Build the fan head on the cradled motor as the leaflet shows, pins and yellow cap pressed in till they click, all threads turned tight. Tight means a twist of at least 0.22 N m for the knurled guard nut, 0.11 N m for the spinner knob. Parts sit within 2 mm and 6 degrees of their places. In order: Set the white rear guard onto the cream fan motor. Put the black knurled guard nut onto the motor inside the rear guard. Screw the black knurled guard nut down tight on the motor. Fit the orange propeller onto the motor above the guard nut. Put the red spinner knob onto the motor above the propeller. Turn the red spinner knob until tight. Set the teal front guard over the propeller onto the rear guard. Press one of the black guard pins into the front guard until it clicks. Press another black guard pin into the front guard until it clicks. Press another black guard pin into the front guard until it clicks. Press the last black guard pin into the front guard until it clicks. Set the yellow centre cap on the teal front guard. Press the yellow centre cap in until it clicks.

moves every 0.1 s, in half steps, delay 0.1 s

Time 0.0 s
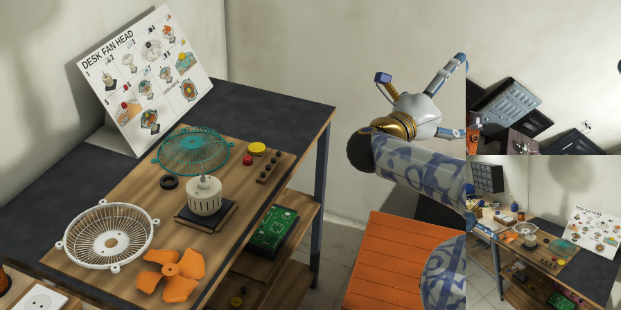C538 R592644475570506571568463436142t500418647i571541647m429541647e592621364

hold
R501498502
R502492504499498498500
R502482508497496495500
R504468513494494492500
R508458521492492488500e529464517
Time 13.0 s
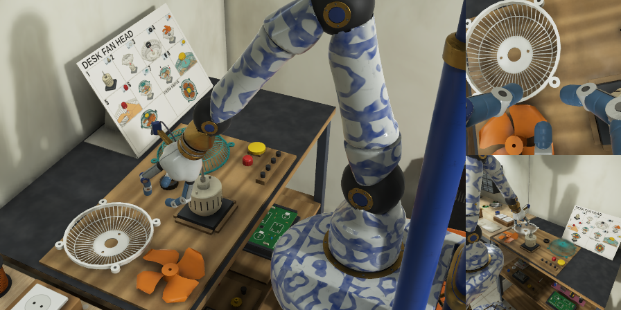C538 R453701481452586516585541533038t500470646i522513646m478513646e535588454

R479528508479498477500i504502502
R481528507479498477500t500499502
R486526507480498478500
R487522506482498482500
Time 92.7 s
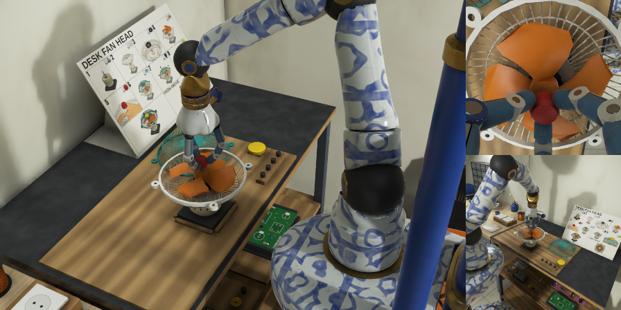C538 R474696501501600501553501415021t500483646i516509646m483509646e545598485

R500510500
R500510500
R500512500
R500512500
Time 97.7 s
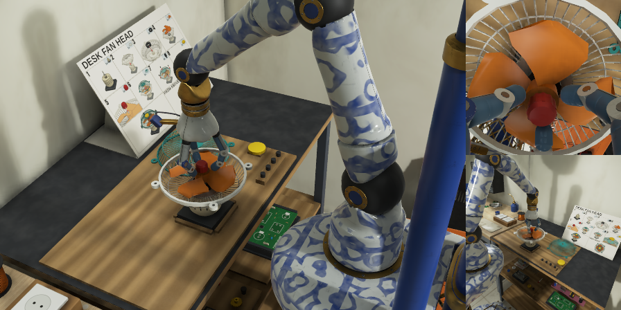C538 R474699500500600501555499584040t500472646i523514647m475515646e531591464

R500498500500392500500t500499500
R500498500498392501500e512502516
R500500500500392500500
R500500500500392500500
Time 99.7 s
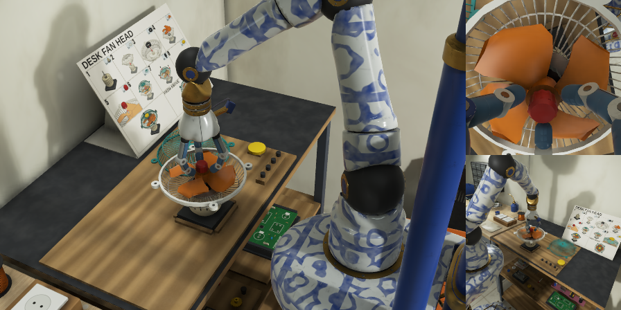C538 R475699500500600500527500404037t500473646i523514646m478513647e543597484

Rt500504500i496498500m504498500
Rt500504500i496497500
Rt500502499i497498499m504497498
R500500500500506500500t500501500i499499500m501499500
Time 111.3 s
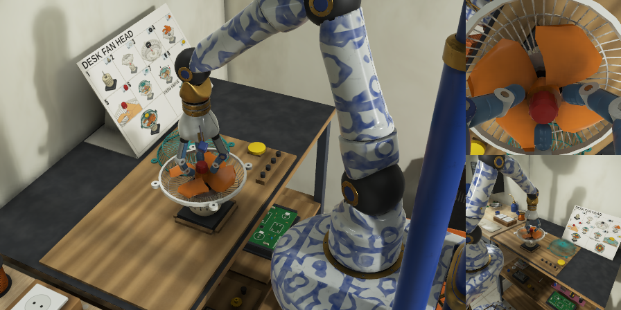C538 R475699500500600500404500529041t500472647i525514646m475514646e535592470

R500500500501398502500
R500498500500396500500e513504522
R500498500500396500500
R500500500501398502500
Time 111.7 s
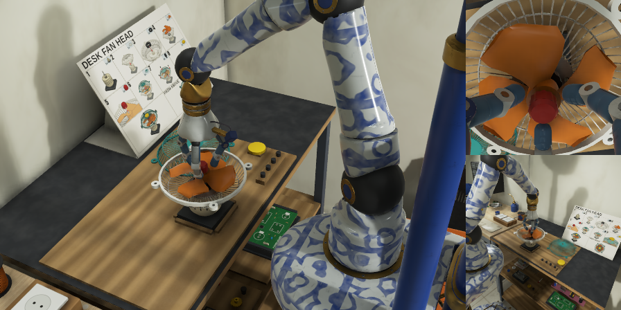C538 R475699500500600500411500455041t500472647i525514646m475514646e537593474

R499500498501396502500
R500498500501398502500
R500498500501398502500t500503500i498499500m502499500
R502500499501398502500t500506500i496498500m504498500
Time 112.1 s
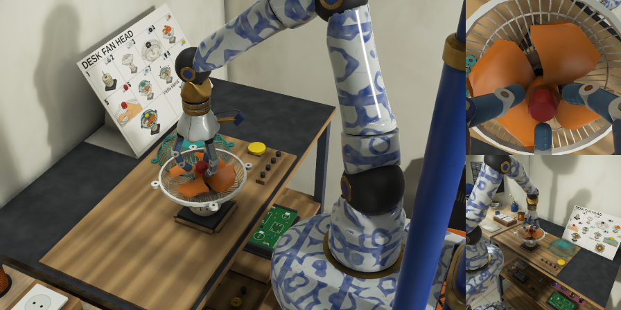C538 R474699500500600500467500406041t500472647i525514646m475514646e540594478

R500500500501404502500m504498500e516514532
R500500500500438500500t500506500i496497500m504498500
R500500500500478500500i496497500m504498500
Ri496497500m504498500
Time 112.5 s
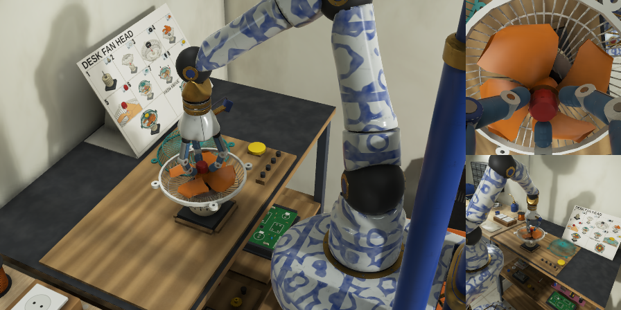C538 R475699500500600500529500404031t500478647i521512647m479512646e543597483

Rt500507497i492496497m508496497
R500500500500506500500t500514493i484491491m516491491
R500500500500534500500t500501499i499500500m501500500
R500498500499566498500m499500501
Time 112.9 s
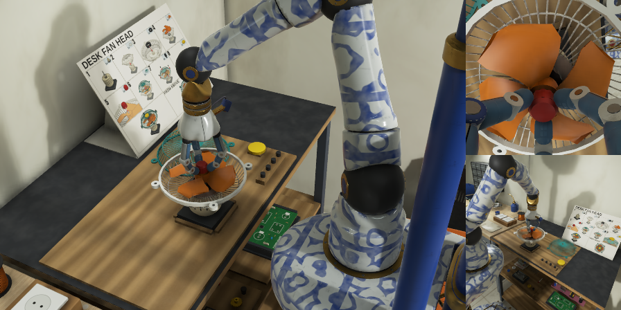C538 R474699500500600500529500404022t500481646i517510646m484510646e543597483

R502498499499590498500t500505498i494496498m505496498
R500500500499604498500t500511495i487493493m512492493
R500500500499610498500t500514494i483491491m516489491
R500500500499612498500i486492492m514491492
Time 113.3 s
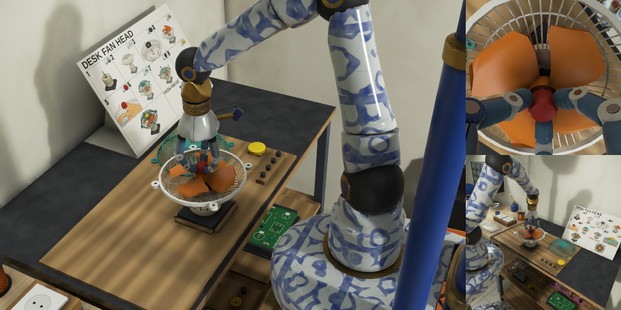C538 R474699500500600500470500405022t500481646i516509646m484510646e540594478

R502500499499612498500
R502500499499610498500t500512495i487492493e492496484
R502500499499612498500t500511495m513491493
R502500499499610498500i488492493
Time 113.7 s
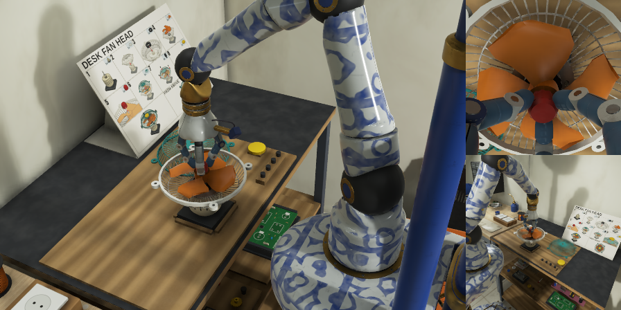C538 R474699500500600500410500457021t500481646i515510646m484510645e537593473

R502500499499610498500t500510496i488492494m512491494
R502500499499612498500i489492494
R502500499500610500500
R502500499500610500500m511492494
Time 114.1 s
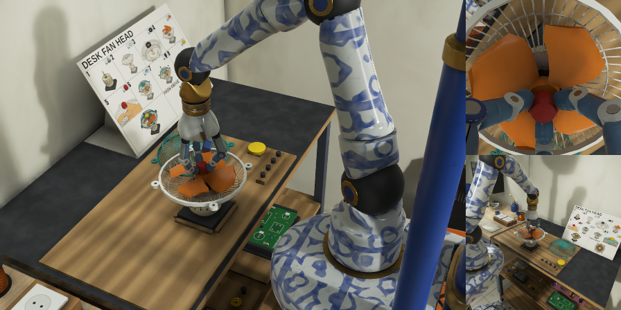C538 R474699500500600500407500537021t500481646i516510646m484510646e535592470

R502500499499612498500t500509497i490493495m510492495
R500500500499612498500t500508497i491493495m509492495
R500500500499612498500m508493496e496500496
R500502500500612500500t500507497i492495496m507494496
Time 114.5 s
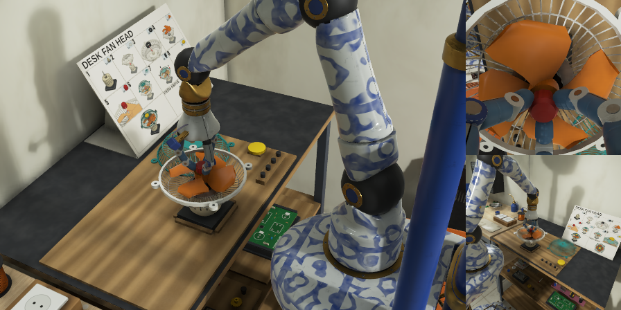C538 R475699500500600500463500593022t500481647i516510646m484510646e533592467

R500502500500610500500t500506497i494496497m505494497
R500500500500610500500t500505498i495497498m504495498
R500500500499612498500
R500502500499610498500t500507497i492495496m507494496
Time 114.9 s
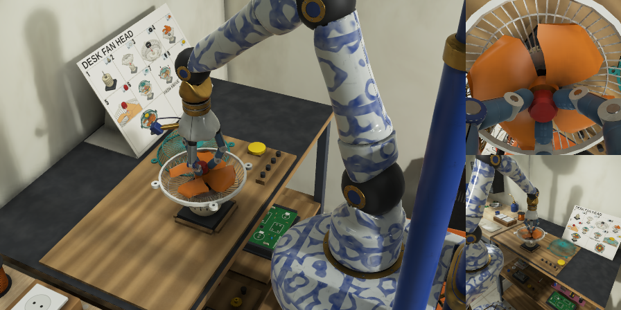C538 R475699500500600500544500590022t500481646i516510646m484510646e532592465

R500502500500612500500t500508497m508494496
R500500500502612499500
R500500500502610499500t500508496
R500502500500606500500t500509496i492495496
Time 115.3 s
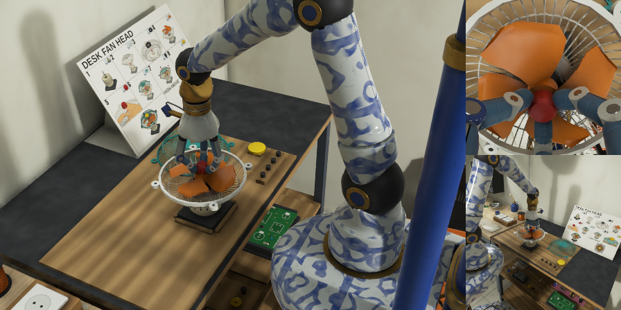C538 R475699500500600500595500530022t500481647i516509646m484510646e530591462

R501500502500580500500m508493496
R501500502499550498500t500507498i493495497m507495497e499500503
R500500500500522500500t500502499i498498499m502498499
R501500502500498500500t500499500i501500500m500501500
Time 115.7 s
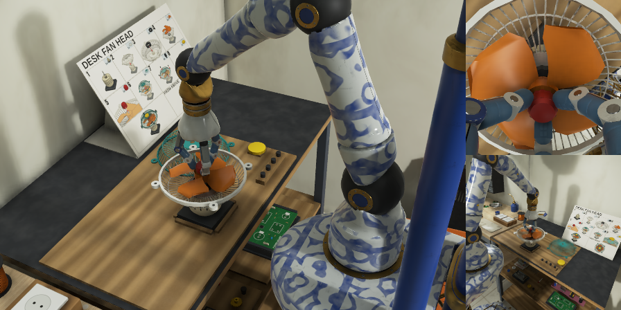C538 R475699500500600500596500471022t500481646i516510646m483510646e529591461

R500500500500456500500t500499500i501501500m499501500
R500500500500416500500t500498500i502501500m499501500
R500500500500396500500t500498500i503501500m498501500
R500500500501392502500t500494500i506502500m495503500
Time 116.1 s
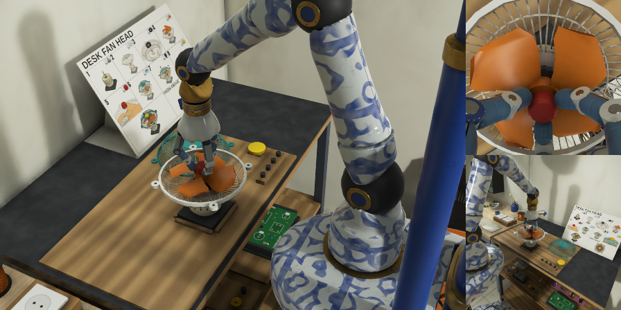C538 R475699500500600500600500499026t500479647i517511646m482511646e530591462

R500500500501392502500t500493499i506503500m494503500
R500498500500392500500t500495500
R500500500500392500500
R500500500500394500500
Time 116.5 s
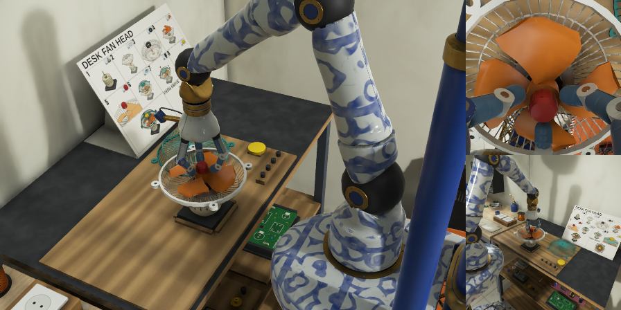C538 R475699500500600500570500571039t500472646i523513646m477513646e531591464

R500500500501394502500i501500501
R500498500499392503500
R500498500500394500500e511502517
R500500500500394500500
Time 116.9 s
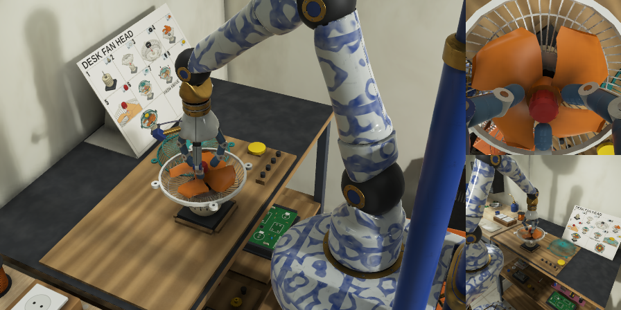C538 R475699500500600500500500600041t500471647i525514647m476514646e532591465

R500500500500394500500
R500500500500394500500
R500500500500394500500
R500500500501394502500
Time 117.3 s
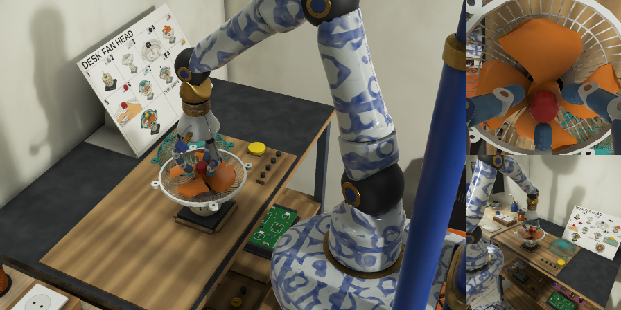C538 R475699500501600500429500570041t500471647i525514647m476514646e534592469

R500498500501394502500
R500498500500392500500
R500500500500394500500
R500500500500394500500t500503500i497499500m501499501
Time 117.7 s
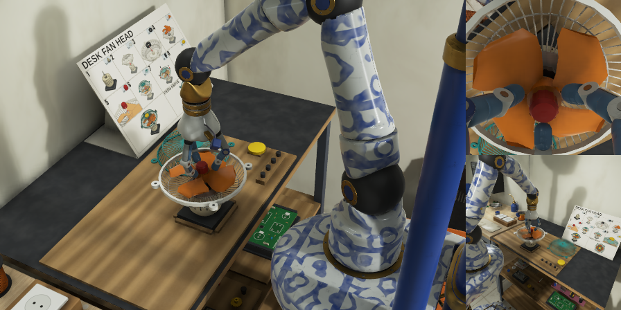C538 R475699500500600500400500499041t500471647i525514647m476514646e536592471

R500500500501394502500t500509500i492496500m506497501e513506522
R500500500501398502500t500512500i489494500m510495501
R500500500500436500500t500504499i497498499m503498499
Rt500509496i488493494m512493494
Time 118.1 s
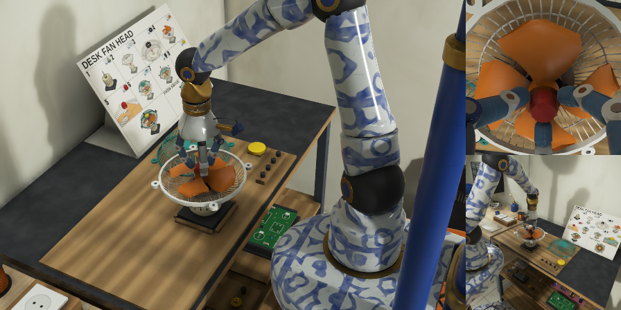C538 R475699500500600501429500430028t500479647i519511647m480512647e539593475

R500500500500498500500t500519490i476486485m523487485
R500498500t500527485i469482477m531482478
R498498501500506500500m530483478
R498498501500534500500i471483478
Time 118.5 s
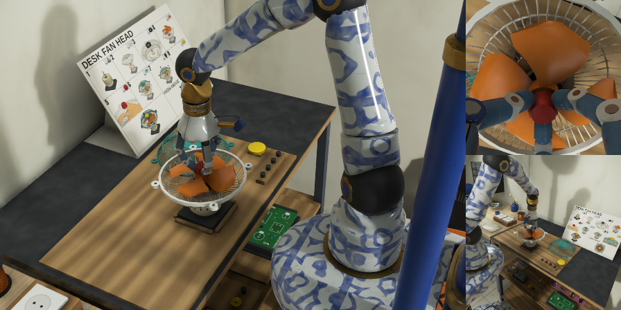C538 R475699500500600500436500423020t500482646i515508645m483509645e539594476

R498496501500566500500t500522488i474486482m526485482
R500498500500590500500t500524486i470485478m529482479
R500498500500604500500t500527483i466483474m531480475
R500498500499610498500t500528482i465483472m533479473
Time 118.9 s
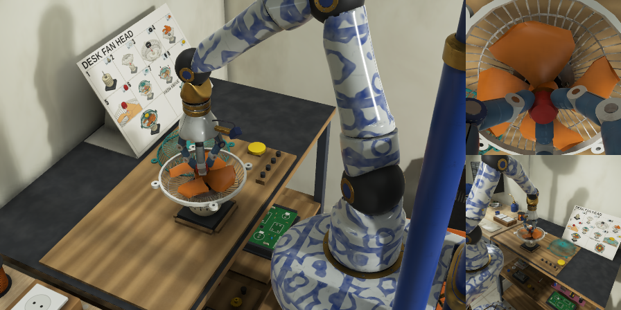C538 R475699500500600500410500455020t500482645i516507645m485510645e537593473

R500498500499612498500
R500498500500610500500
R501498502500610500500m532478473
R501498502499610498500e495500494
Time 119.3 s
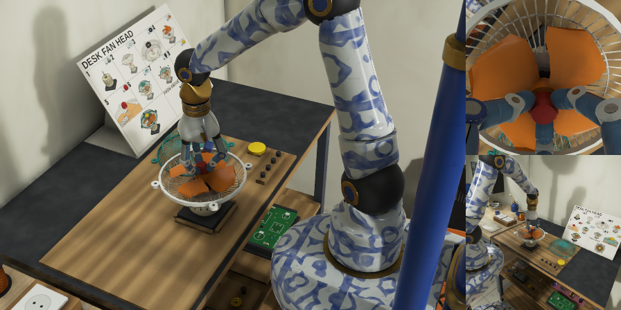C538 R475699500500600500406500535019t500483645i516507645m485510645e535592469

R501498502499612498500
R501498502500606500500
R501498502500598500500
R503498501500576500500
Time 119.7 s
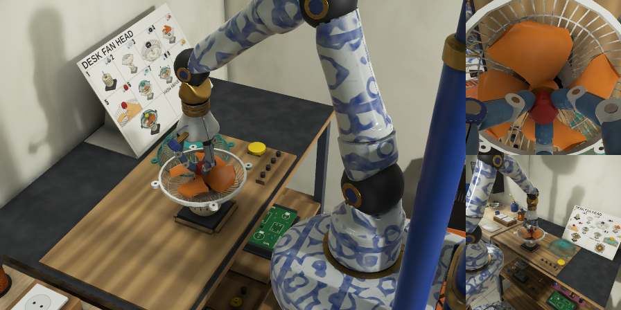C538 R474699500500600500460500592019t500483645i516507645m484510645e533592467

R503498501500552500500
R503498501500538500500
R503498501499532498500
R503498501499530498500i465484473
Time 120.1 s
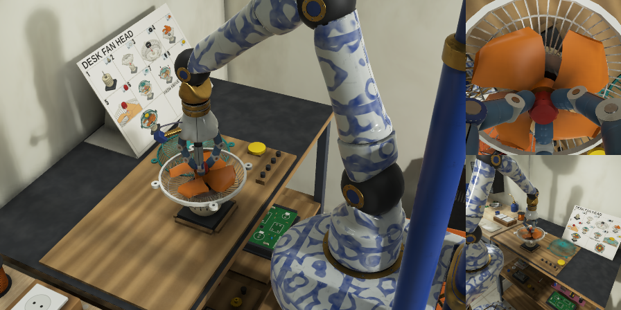C538 R474699500500600500503500600019t500483645i516507645m485510645e532592466

R503498501500528500500
R503498501500528500500
R503498501500528500500
R503498501500530500500m531477473
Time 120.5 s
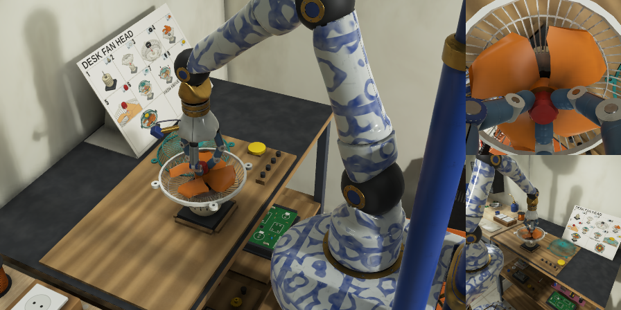C538 R474699500500600500525500597019t500483645i515508645m484510645e532592465

R503498501500530500500
R503498501500528500500
R503498501500528500500
R504498500500528500500
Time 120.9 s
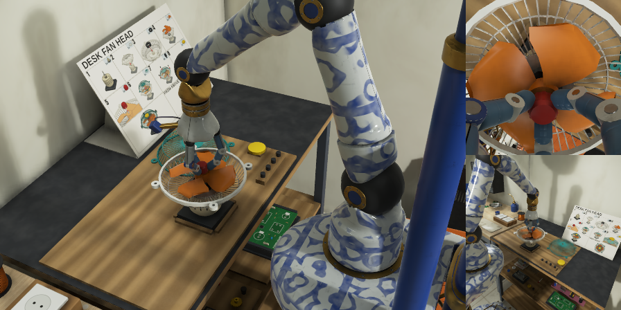C538 R474699500500600500546500589019t500483645i515508645m484509645e531592464

R504498500499530498500
R503498501499530498500
R503498501500530500500
R504498498500528500500
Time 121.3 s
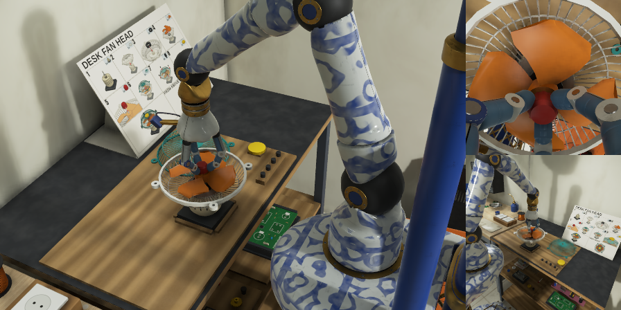C538 R474699500500600500564500577019t500483645i515508645m484509645e531592464

R504498498500528500500i465485473m532478474
R503498501500530500500
R503498501500528500500
R503498501500522500500
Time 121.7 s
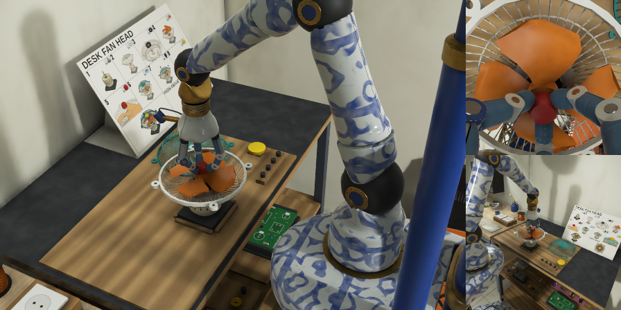C538 R474699500500600500579500561019t500483645i515507645m484510645e530591463

R502498499500514500500i464486473m531476474
R502498499500510500500
R500500500500500500500
hold
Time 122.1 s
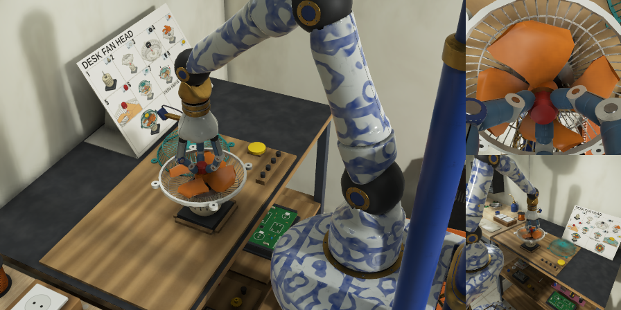C538 R474699500500600500586500551019t500483645i516507645m485510645e530591463

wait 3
Rt500527483i465486474m531477475
Rt500514493i482493490m516488490
Rt500499500i499500500m501500500
Ri501500500m499500500
Rt500499500i501501500m499500500
R500500500t500499500i501501500m498500500
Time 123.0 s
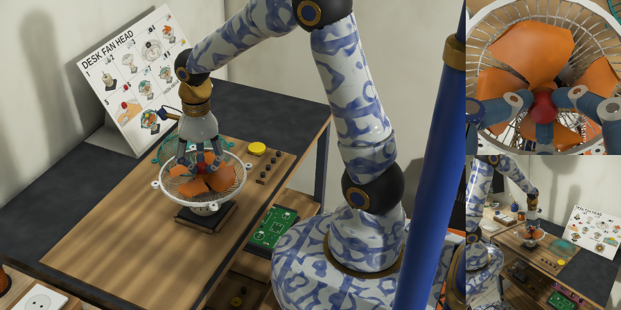C538 R474699500500600500585500553024t500480646i518508646m483511646e530591463

Rt500498500i502502500m497501500
Rt500493500i506505500m494503500
Rt500493500
Rm496502501
Rt500498501i502502501
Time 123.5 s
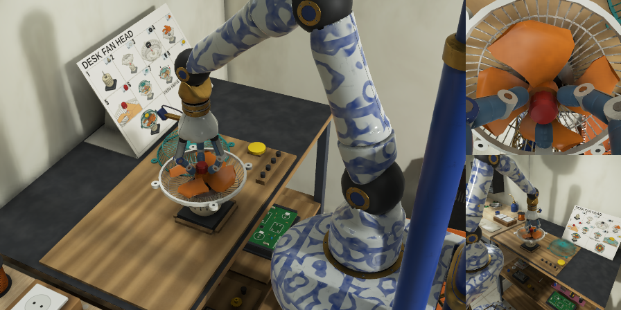C538 R474699500500600500585500552035t500474646i522512646m478513646e530591463

R500494500
R500484500
R500478500
R500476500
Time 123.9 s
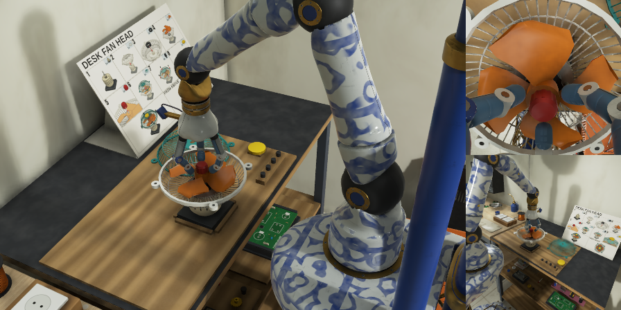C538 R474698500500600500585500552040t500472647i524514647m476514647e531591462

R500482500
hold
hold
hold
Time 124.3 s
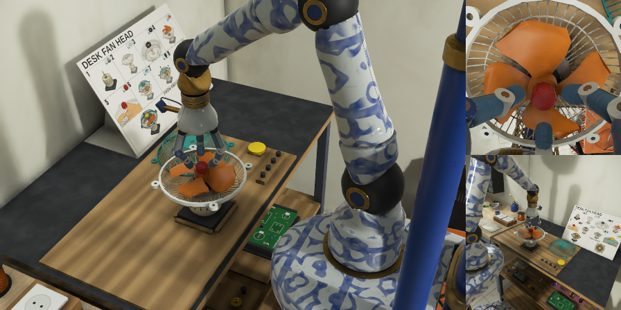C538 R474694500500600500585500552040t500472647i524514647m476514647e532590461

Rt500496501i503502501m497501501
Rt500482504i515509504m485508504
Rt500465504i531518504m468518504
Rt500457500i540523499m460523499
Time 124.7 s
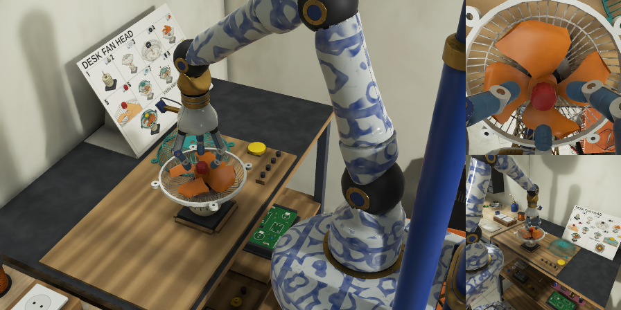C538 R474694500500600500585500552060t500461650i533519650m468519650e532590461

Rt500463496i533519496m467519496
Rt500479495i519511495m481511495
Rt500491497
hold
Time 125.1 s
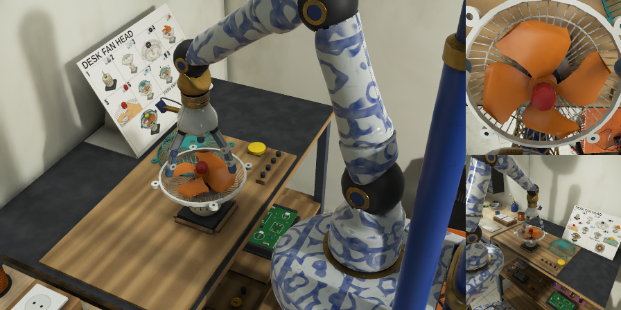C538 R474694500500600500585500552142t500419647i570540647m431540647e532590461

hold
hold
R499486507t500509500i495497500m505497500
R499472516502496504500t500513500i490495500m510494500
